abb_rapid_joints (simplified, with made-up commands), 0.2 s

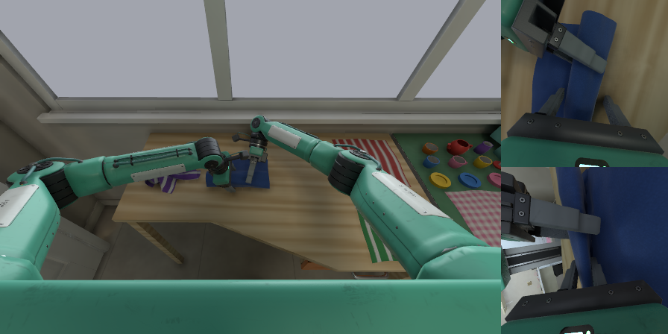R joints 62 4 -78 44 109 -107 -42, 557 6 767, -77 25 -59, 61 0 -80, 24. L joints 61 35 -85 104 57 -66 -19, 559 68 767, 21 -26 -94, -98 -1 -21, 77. Torso joints 611. Base. Head 0 52. Camera 131 1 1395, 61 0 -79, 0 -100 0
T_ROB_R: MoveAbsJ [62.0,4.3,-77.7,43.6,108.8,-106.6,-42.3], v10, fine, tool0;
T_ROB_R: g_MoveTo 24.5;
T_ROB_L: MoveAbsJ [61.4,34.6,-85.4,104.5,57.2,-66.3,-19.2], v10, fine, tool0;
T_ROB_L: g_MoveTo 76.9;
Set_torso [611.4];
Set_base [0.0,0.0,0.0];
Set_head [-0.1,52.0];

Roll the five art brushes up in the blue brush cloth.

T_ROB_R: MoveAbsJ [62.0,4.4,-77.8,43.7,108.5,-106.3,-42.2], v10, fine, tool0;
T_ROB_R: g_MoveTo 21.7;
T_ROB_L: MoveAbsJ [61.5,34.4,-85.4,103.9,57.5,-66.3,-19.6], v20, fine, tool0;
T_ROB_L: g_MoveTo 75.4;
Set_base [0.0,-0.1,0.0];
